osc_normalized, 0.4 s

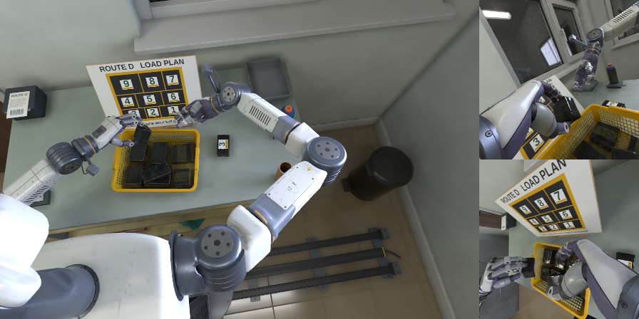R 522 -134 215, -41 87 -28, 70 10 -71, 68, tips 15 5 125, 24 89 126, 6 88 125, -10 40 66, -21 39 59. L 505 7 207, 21 -60 -77, -65 50 -57, 46, tips 15 -16 124, 24 -76 125, 6 -77 125, -10 -42 56, -22 -42 51. Base. Camera 46 -255 1052, 35 -6 -93, -15 -99 1

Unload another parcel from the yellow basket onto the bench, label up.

[0.012, 0.153, 0.124, 0.344, 0.151, -0.085, -0.42, 0.000, 0.000, 0.000, 0.000, 0.000, 0.000, 0.000, 0.000, 0.000, 0.000, 0.000, 0.000, 0.000, 0.000, 0.000, -0.019, -0.097, 0.168, -0.386, 0.108, 0.198, 0.35, 0.000, 0.000, 0.000, 0.000, 0.000, 0.000, 0.000, 0.000, 0.000, 0.000, 0.000, 0.000, 0.000, 0.000, 0.000, 0.000, 0.000, 0.000]
